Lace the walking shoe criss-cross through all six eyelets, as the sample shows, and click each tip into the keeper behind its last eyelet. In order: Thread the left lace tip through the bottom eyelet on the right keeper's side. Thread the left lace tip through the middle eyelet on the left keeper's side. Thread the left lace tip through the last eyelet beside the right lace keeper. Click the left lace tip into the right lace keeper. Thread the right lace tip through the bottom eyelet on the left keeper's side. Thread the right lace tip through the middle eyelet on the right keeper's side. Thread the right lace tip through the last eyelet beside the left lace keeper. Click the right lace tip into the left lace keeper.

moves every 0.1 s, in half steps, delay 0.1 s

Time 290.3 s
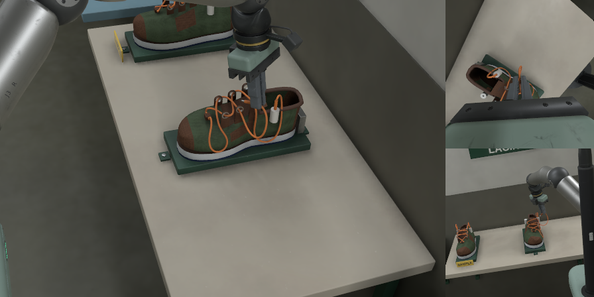C543 R525689489514598484432498427005e446612448

R486502537495582493500
R489510538497572493500
R491518538497560493500
R495522532497544493500
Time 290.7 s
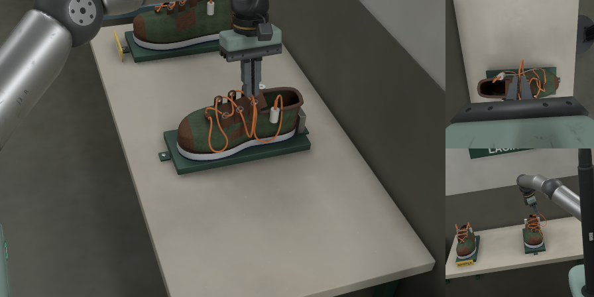C543 R523690498507597475403501478005e451627454

R498520524497526493500
R499512513499512496500
hold
hold
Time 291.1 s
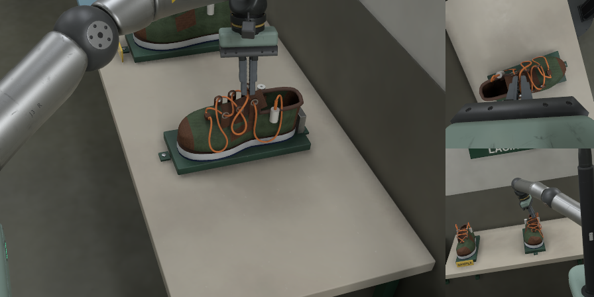C543 R522693502506596472400505495005e454635456

R500498500502500499500
hold
hold
hold
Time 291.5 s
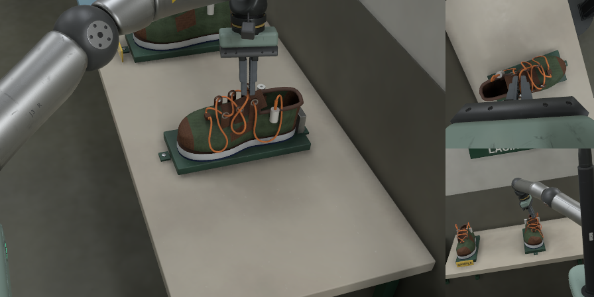C543 R522693502506596472400505495005e453634456

hold
hold
hold
R503506501499508498500
R503510501501514497500
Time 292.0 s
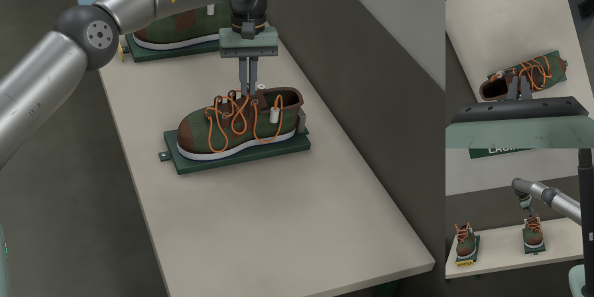C543 R522694502506596472400506498005e454635456

R501512502
R500506504503500501500
R503506507505492502500
R505506509508488504500
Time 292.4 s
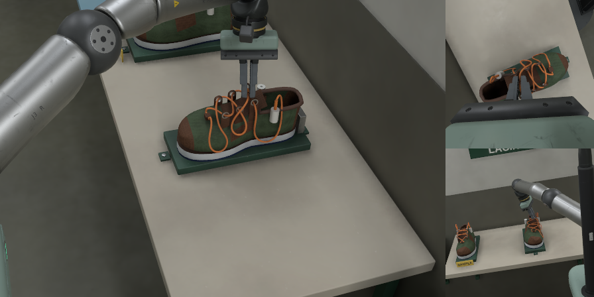C543 R523696503505596474400505499005e454635455

R502506512509482507500
R504508516512478510500
R503508518516476509500
R501506519519474506500
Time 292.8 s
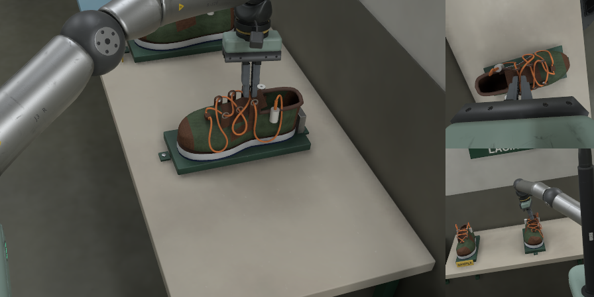C543 R523697506503599484401500483005e456634454

R499506520518476504500
R498504518514482503500
R498502511510490503500
R498500505
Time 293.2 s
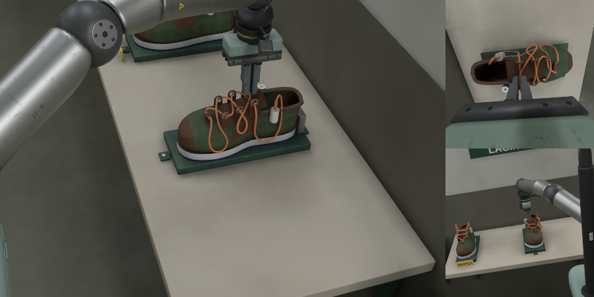C543 R523698510502600496405500470005e455630453

R499500503500500500500
hold
hold
hold
R500500500500500500510
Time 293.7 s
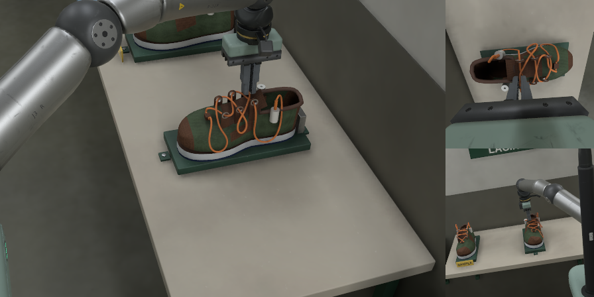C543 R523698510502600496405500470005e455630453

R500500500500500500507
hold
hold
R500490500
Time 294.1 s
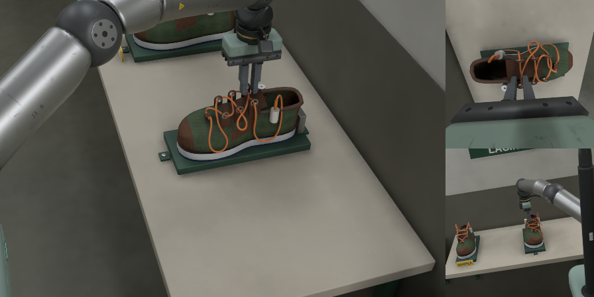C543 R523698510502600496405500470012e455630453

R501474497
R501468497499500496514
R501472502494502489500
R496484512484504474500
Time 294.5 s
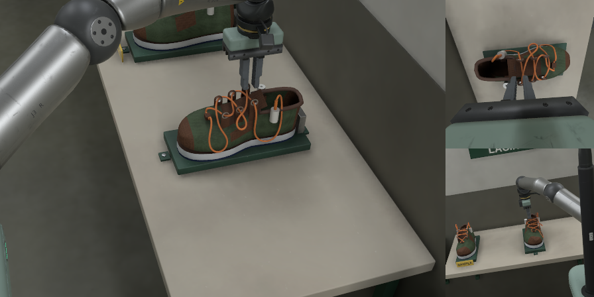C543 R523693510504600495405502470026e454628453

R492498524472508453500
R490506531466510444500
R492506531470508447500
R497504520479506461500
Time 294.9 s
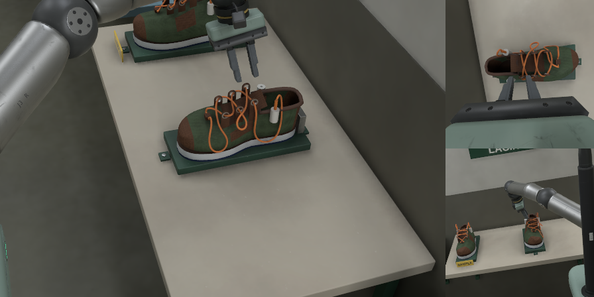C543 R522692515535590473408528473026e441637463

hold
R498502501497500497500
hold
hold
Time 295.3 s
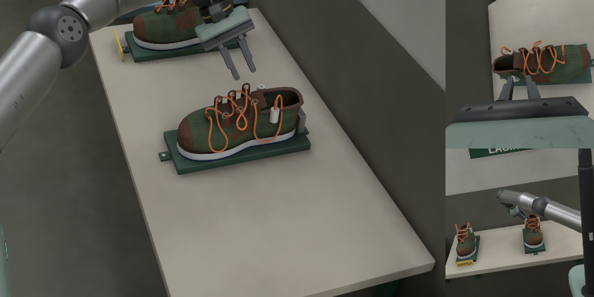C543 R521693517545583467412537472026e440640465

hold
R501514497513496518492
R501528497525494538500
R500530496530492546500e543472471
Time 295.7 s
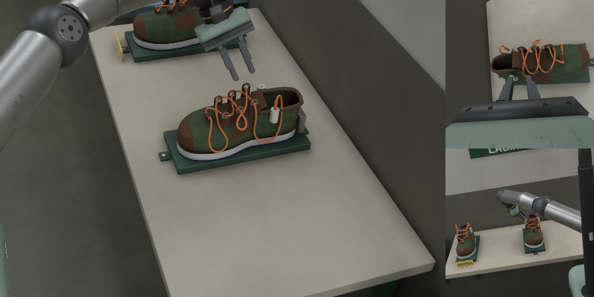C543 R521695517538589473409530472018e443636462

R497534499531492548500
R497530499529492543500
R501524497524494536500
R499512498515496522500
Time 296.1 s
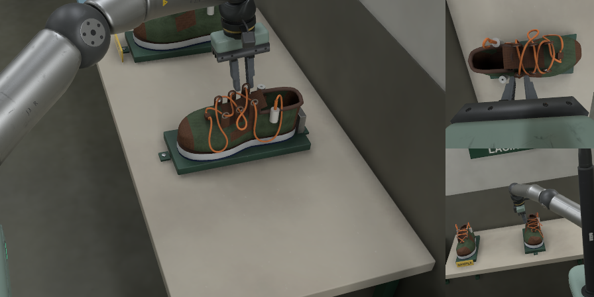C543 R521702517507600496405505471018e454634455

R500506500
hold
hold
R499500498
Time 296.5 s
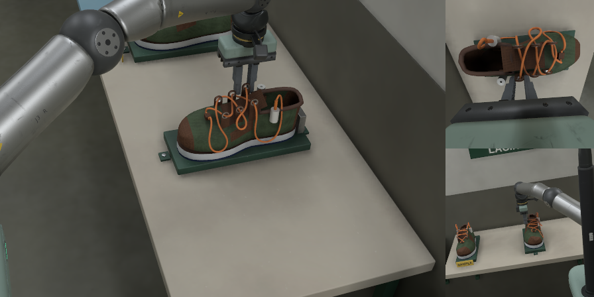C543 R521703517500600500405500470018e456635454

hold
hold
hold
hold
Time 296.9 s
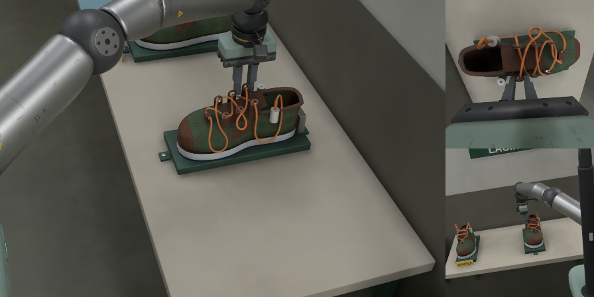C543 R521703517500600500405500470018e455635454

hold
hold
hold
hold
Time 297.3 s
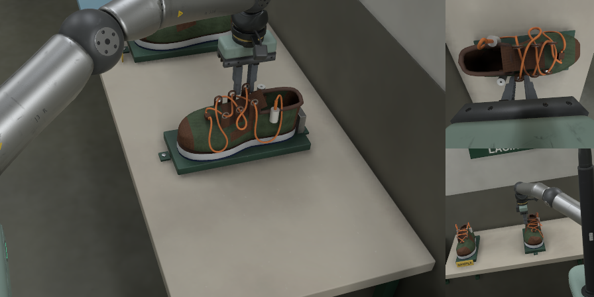C543 R521703517501600500405500470018e455635454

hold
R500504500491500493500
R500506500484500487494
R500506500488500490500
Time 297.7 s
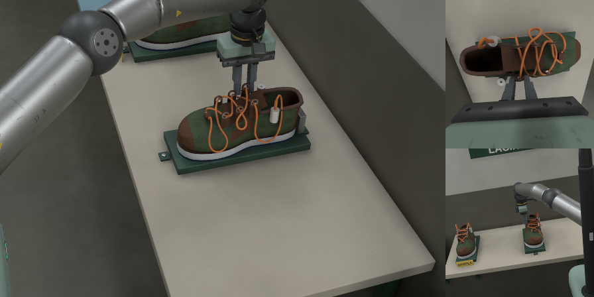C543 R521703517505600494405503470012e454637456

hold
hold
hold
R500500500500500500488
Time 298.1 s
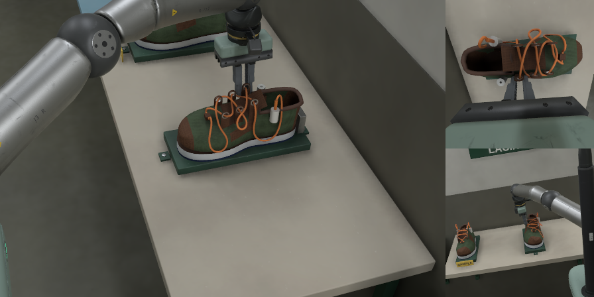C543 R521704517507599492405504470012e454638457

hold
hold
hold
hold
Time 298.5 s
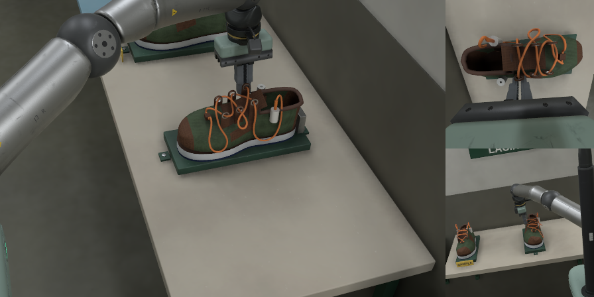C543 R521704517507599492405505470005e454638457

hold
R498498501
R493488511500498496500
R486478525502496493500
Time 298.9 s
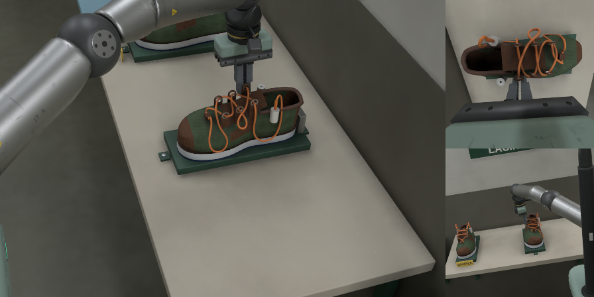C543 R520703517509599492405506469005e453637457

R464472530500484494500
R441470531497470497500
R415460536493458498500
R400456542491450499500
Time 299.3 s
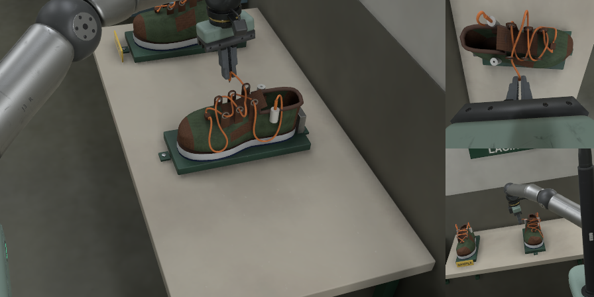C543 R508695525513599492414508449005e442630460

R391454545491444499500
R389450546491442499500
R386450549491442499500
R392454547491446499500
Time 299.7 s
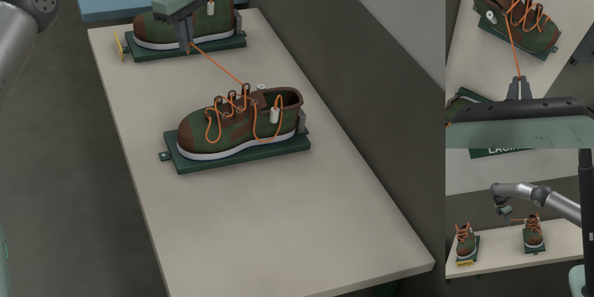C543 R484685535518598493444504417005e427621462

R410460538491458499500
R427468532494472500500
R449480523498486501500
R471488515
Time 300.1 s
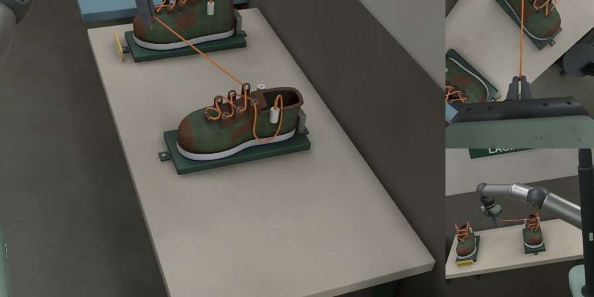C543 R467678542520598493465500406005e420621463

R506496504500496500500
R537508495500492500500
R567516485501488497500
R587520480500486496500
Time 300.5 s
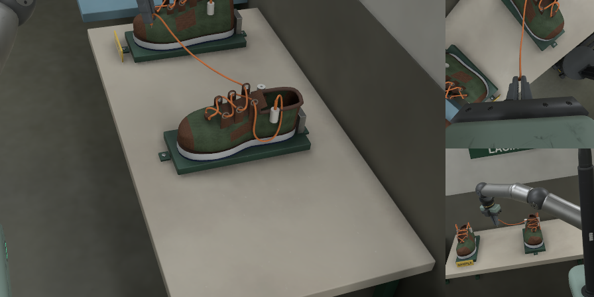C543 R474679542521598494471501404005e423621463

R604524476500482496500
R618528473500480496500
R622528471500478496500
R622530471502478495500
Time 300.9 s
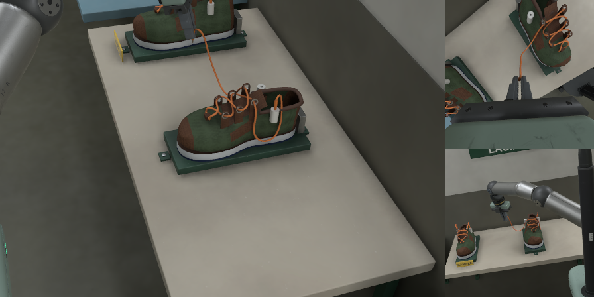C543 R499685536525597498486501401005e436625461

R611526467502480495500
R599522461500482496500
R581518455499486496500
R563514453497490499500
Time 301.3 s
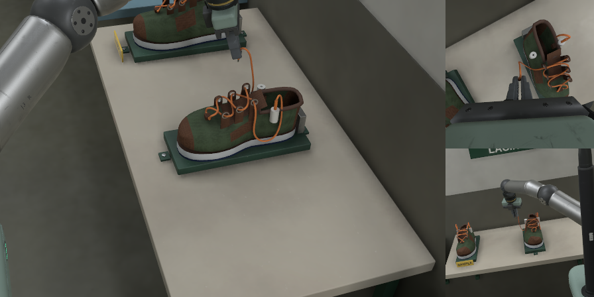C543 R521690527528596502499502400005e447627456

R547512459497492499500
R534514466497494499500
R520518480497496499500
R507520491
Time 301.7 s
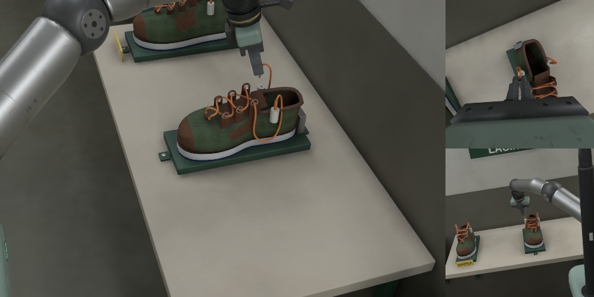C543 R529693519528596501505500400005e451626453

R500516500
hold
R500500500
hold
hold
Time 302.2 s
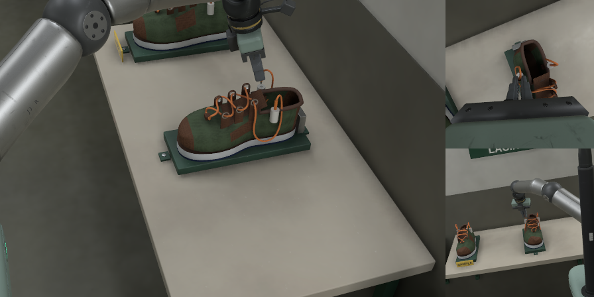C543 R529695519528596501505500400005e451626454

R498502501
R498506501
hold
R500504500
R502504499
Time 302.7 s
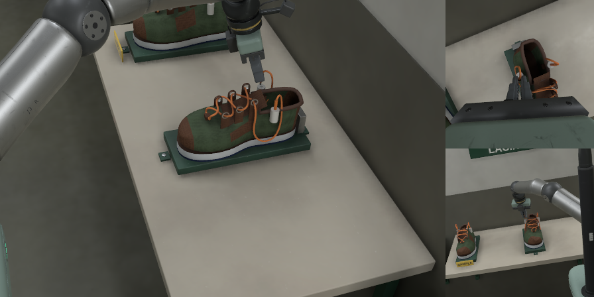C543 R529696519528596501505500400005e451626454

R502506499
R502506499
R500506500
hold
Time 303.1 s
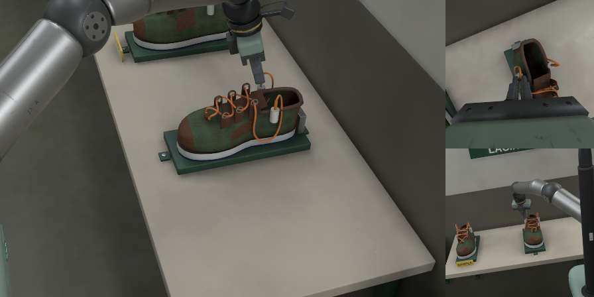C543 R529697519528596501505500400005e451627454

hold
R500508500
R500514500
R500518500
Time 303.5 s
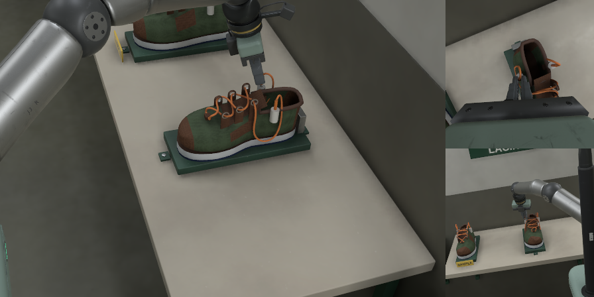C543 R530698519529596501505500400005e451627454

R499522498
R497522499
hold
hold
R497524499
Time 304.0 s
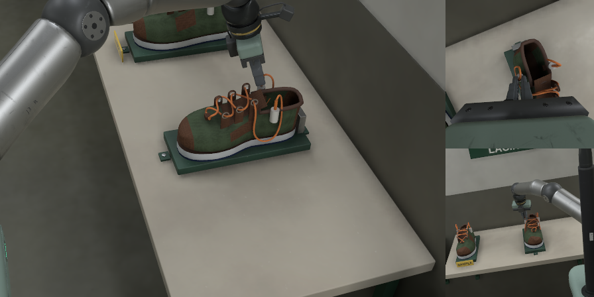C543 R530698519530595502505500400005e451627454

R497528499
R497528499
hold
hold
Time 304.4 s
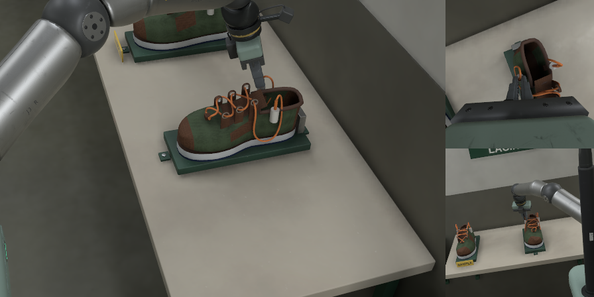C543 R530699519530595502505500400005e451627454

R497514499
R497508499
R497502499
R497498499
R497496499
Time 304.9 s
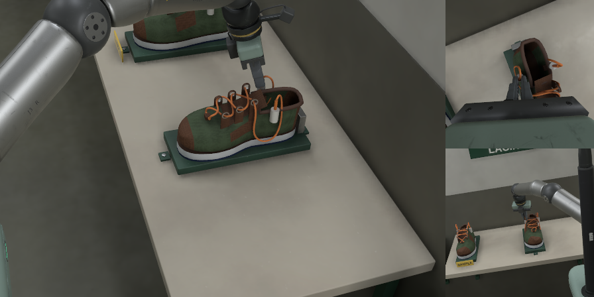C543 R530699519529596501505500400005e451627454

hold
hold
R497498499501500502511
hold
R497500499
